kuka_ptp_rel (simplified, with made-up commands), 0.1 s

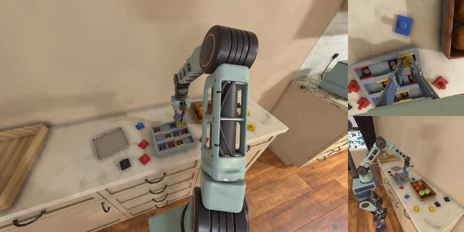R joints 24 35 17 98 -13 48 -1, 534 -97 62, 1 0 -100, 0 -100 0, 18. Torso joints 395. Base. Camera -1 110 637, 70 -22 -68, -30 -95 0

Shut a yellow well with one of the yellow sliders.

PTP_REL {A1 0.12, A2 0.07, A3 -0.02, A4 -0.11, A5 0.03, A6 0.05, A7 -0.17}
GRIP(9.9)
